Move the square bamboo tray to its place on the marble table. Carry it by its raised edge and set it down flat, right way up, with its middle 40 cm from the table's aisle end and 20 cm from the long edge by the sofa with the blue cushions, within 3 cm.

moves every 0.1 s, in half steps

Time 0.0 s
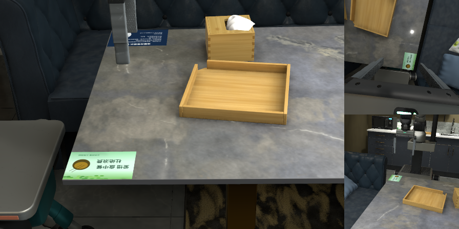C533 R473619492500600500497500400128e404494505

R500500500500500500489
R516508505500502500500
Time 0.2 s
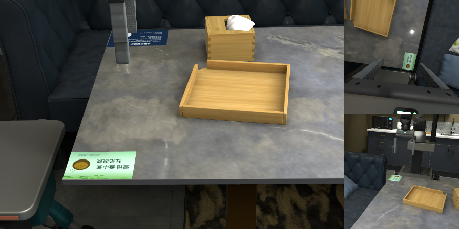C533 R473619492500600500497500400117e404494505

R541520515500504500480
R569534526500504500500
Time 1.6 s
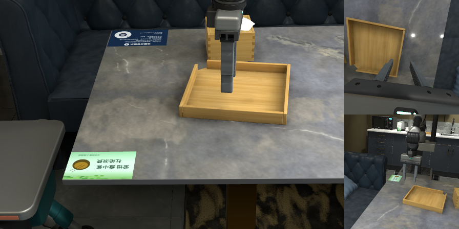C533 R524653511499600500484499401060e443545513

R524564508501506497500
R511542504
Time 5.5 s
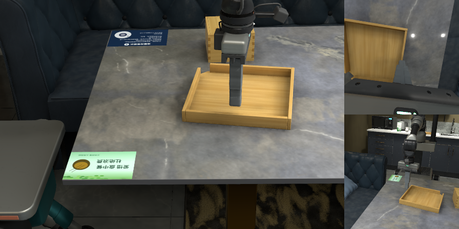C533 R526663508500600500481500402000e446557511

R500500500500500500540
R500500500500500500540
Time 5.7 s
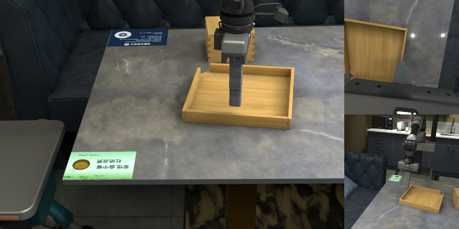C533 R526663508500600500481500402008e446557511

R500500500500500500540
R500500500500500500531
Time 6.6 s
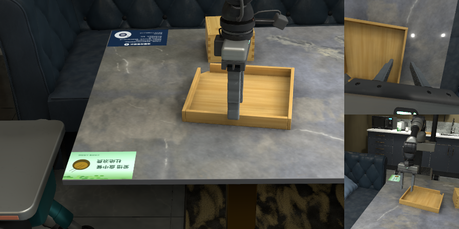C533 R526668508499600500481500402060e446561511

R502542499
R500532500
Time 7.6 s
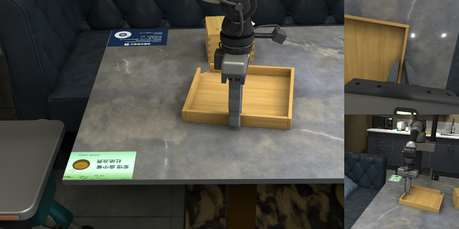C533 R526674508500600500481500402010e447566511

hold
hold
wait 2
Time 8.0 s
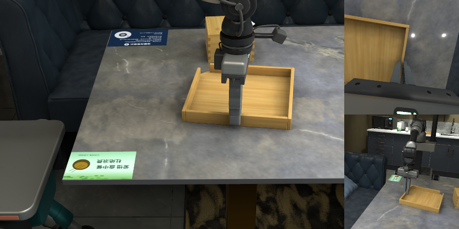C533 R526674508500600500481500402008e447566511

R500490500
R499478498
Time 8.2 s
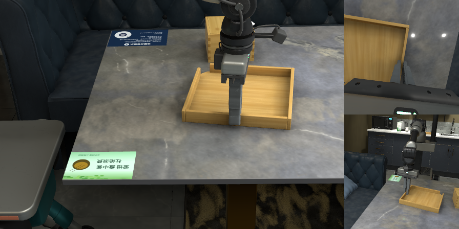C533 R526674508499600499481499402008e447566511

R502460495
R505446488
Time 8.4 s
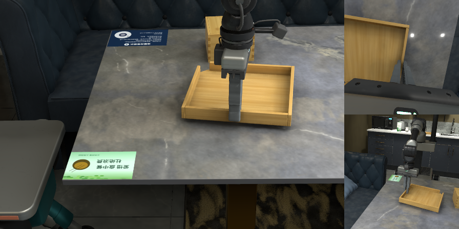C533 R526670508499600499481498402008e447564511

R509444478504500498500
R510450470
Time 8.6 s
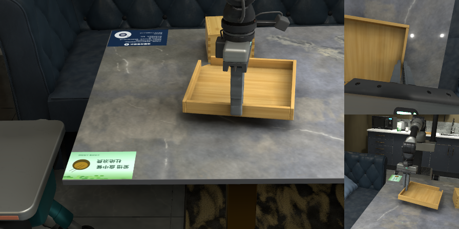C533 R527667506500600499481499402008e446561510

R506468477
hold
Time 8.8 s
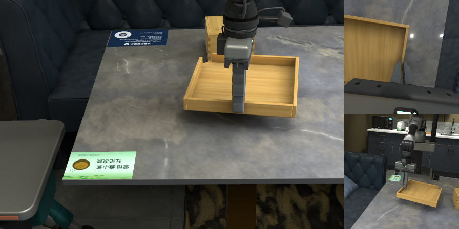C533 R528663503500600499481499402008e446560509

hold
hold
R501498502504500498500
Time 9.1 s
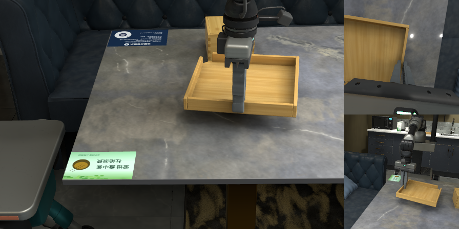C533 R528663503500600499481499402008e446559509

hold
hold
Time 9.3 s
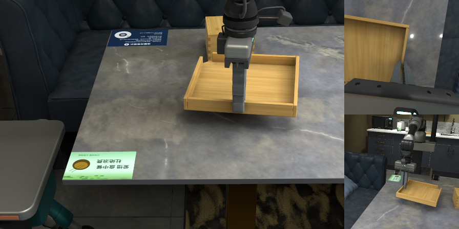C533 R528663503500600499481499402008e446559508

hold
R498498479503510501500
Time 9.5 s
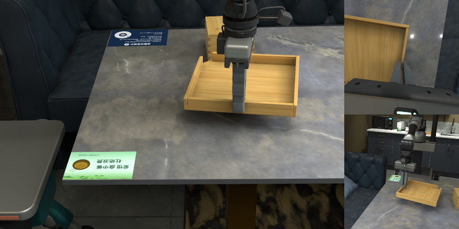C533 R528663503500600500481500402008e446559508

R496498453503518501500
R496506424504528500500
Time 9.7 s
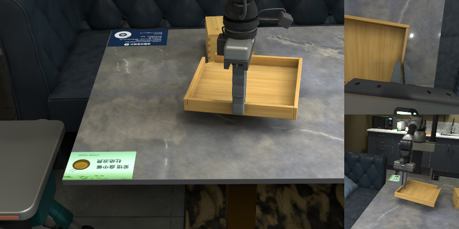C533 R528663500500600500476499403008e446559507

R495514413504532498500
R494532425502532499500
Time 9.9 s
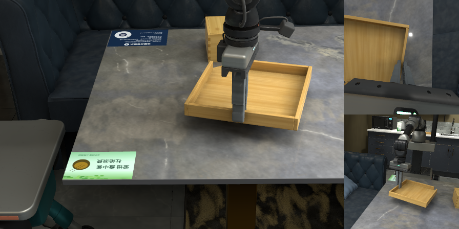C533 R527664493500600500467500406008e446561503

R492546448502526499500
R494550474502516499500
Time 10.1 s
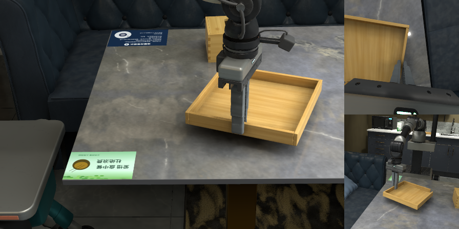C533 R527668487500600500459500409008e446564500

R498540487
R502528495
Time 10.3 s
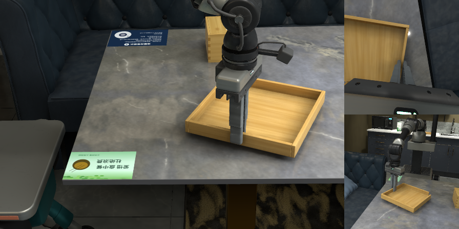C533 R526672486500600500456500410008e446567499

R504516498
R502508499
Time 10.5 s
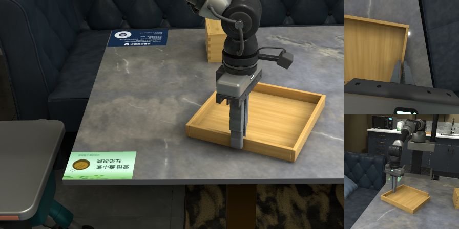C533 R526674486500600500456500410008e446569499

hold
hold
hold
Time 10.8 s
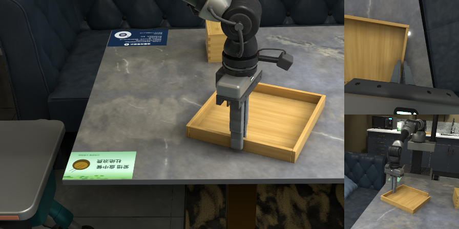C533 R526674486500600501456501410008e446569499

hold
R500502500498500501532
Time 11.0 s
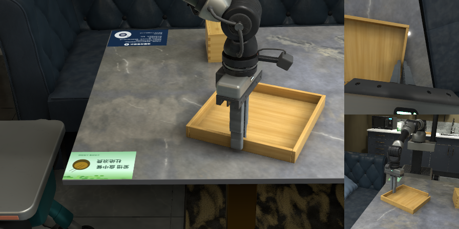C533 R526674486500600501456501410009e446569499

hold
hold
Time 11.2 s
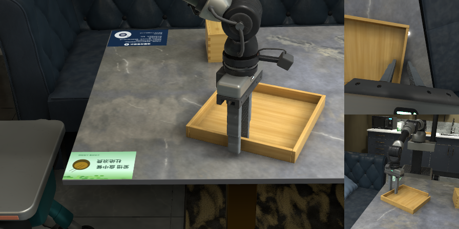C533 R526674486500600500456500410040e446570499

hold
R500488500500500500521
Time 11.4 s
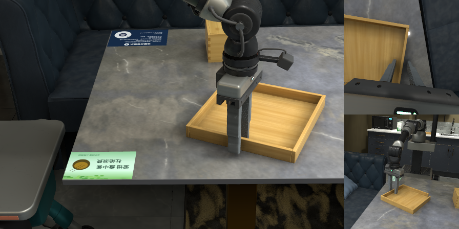C533 R526674486500600500456500410050e446570499

R500466500
R496430502500500500525
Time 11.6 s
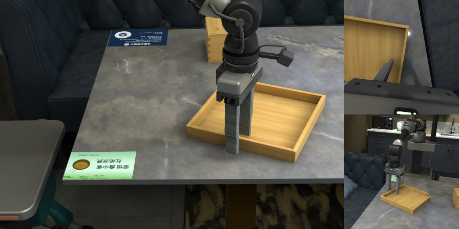C533 R526671486500600500456500410071e446568499

R490398503
R473378504500500500529
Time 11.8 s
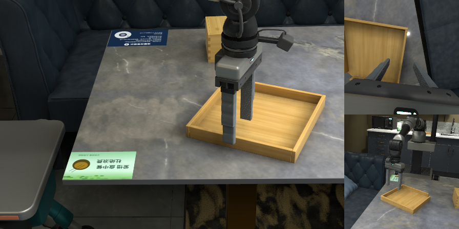C533 R526662486500600500456500410095e446560500

R454374507
R440390510500500500522
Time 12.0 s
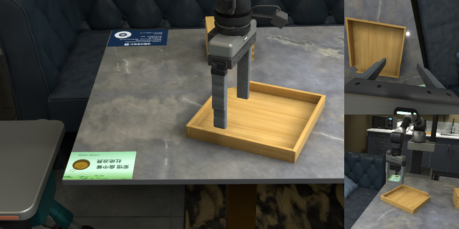C533 R522651486500600500456500410120e443547501

R439414508
R452446506
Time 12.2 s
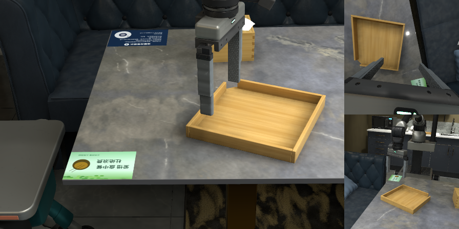C533 R517645487501600500456500410127e439536502

R472472503
hold
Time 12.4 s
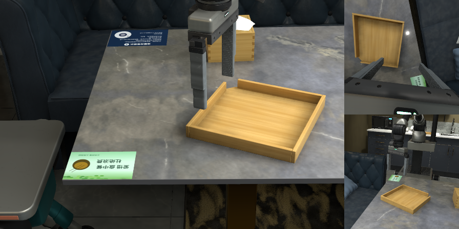C533 R514642487501600500456500410127e437531503

hold
hold
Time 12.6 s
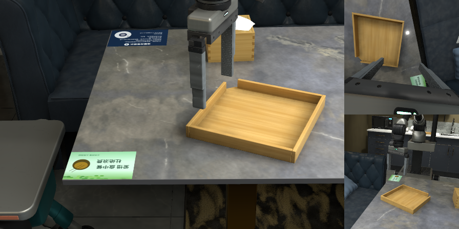C533 R514642487500600500456500410127e437530503

hold
hold
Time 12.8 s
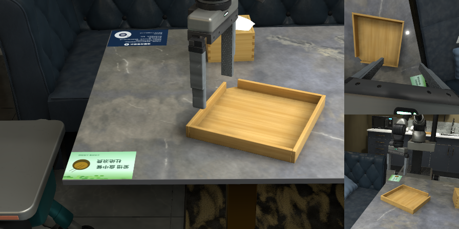C533 R514642487500600500456500410127e437530503

hold
hold
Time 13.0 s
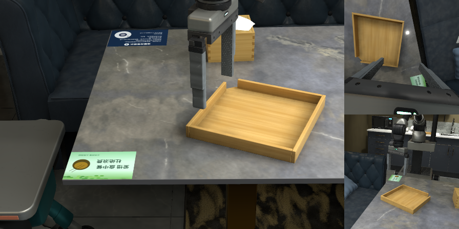C533 R514642487500600500456500410127e437531503

hold
hold
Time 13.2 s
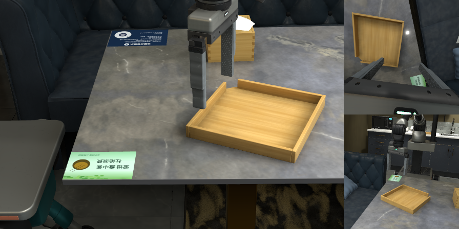C533 R514642487500600500456500410127e437531503

done
